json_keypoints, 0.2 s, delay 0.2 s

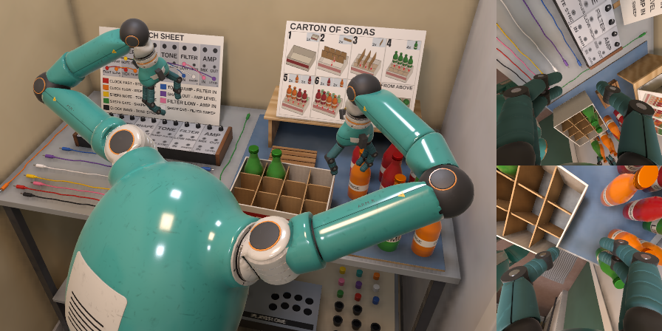R 455 -158 221, 6 7 -100, 87 -50 2, 57, tips 0 -38 145, 12 37 146, -12 37 146. L 292 352 278, 28 -2 -96, 96 -4 28, 49, tips 0 34 145, 12 -32 147, -12 -33 146. Base. Camera -357 -602 955, 55 54 -63, 69 -72 -2
{"right": {"points": [448.0, -166.2, 340.3, 421.5, -138.4, 220.2, 488.6, -176.7, 221.4], "thumb": [0.0, -37.7, 145.1], "index": [11.5, 36.8, 146.3], "middle": [-11.5, 36.6, 146.2]}, "left": {"points": [258.3, 355.0, 393.4, 325.5, 351.1, 288.2, 259.0, 353.9, 268.5], "thumb": [0.0, 33.8, 145.4], "index": [11.5, -32.4, 146.6], "middle": [-11.5, -32.9, 146.4]}, "base": [0.0, 0.0, 0.000]}

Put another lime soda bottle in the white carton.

{"right": {"points": [466.5, -265.0, 335.7, 439.7, -237.1, 215.7, 507.3, -275.7, 216.8], "thumb": [0.0, -37.4, 144.9], "index": [11.5, 36.3, 146.2], "middle": [-11.5, 37.1, 146.1]}, "left": {"points": [258.4, 354.9, 393.4, 325.6, 351.1, 288.1, 258.8, 353.9, 268.5], "thumb": [0.0, 33.9, 145.4], "index": [11.5, -32.5, 146.3], "middle": [-11.5, -33.0, 146.3]}}
